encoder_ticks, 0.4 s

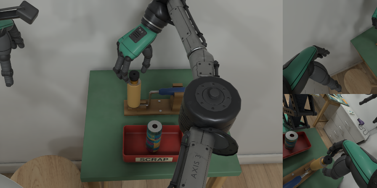R joints 108 34 -92 40 129 -105 -104, 595 -264 160, 1 1 -100, -45 89 0, 43, tips 15 18 124, 23 76 125, 7 76 125, -9 40 66, -21 39 60. L joints 118 25 -76 99 73 -97 71, 522 7 295, 0 0 -100, -100 0 0, 96, tips 15 12 123, 21 -106 124, 4 -106 125, -13 -107 122, -28 -104 102. Torso joints 185. Base. Camera 47 -195 708, 65 -11 -75, -13 -99 3
3277,2432,996,2503,3515,848,865,43,15,18,124,23,76,125,7,76,125,-9,40,66,-21,39,60,3392,2337,1179,3179,2875,941,2853,96,15,12,123,21,-106,124,4,-106,125,-13,-107,122,-28,-104,102,185,0,0,2048

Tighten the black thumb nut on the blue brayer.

3277,2429,995,2501,3514,848,868,43,15,18,124,23,76,125,7,76,125,-10,40,65,-21,39,60,3393,2337,1179,3179,2875,941,2853,96,15,12,123,21,-106,124,4,-106,125,-13,-107,122,-28,-104,102,185,0,0,2048
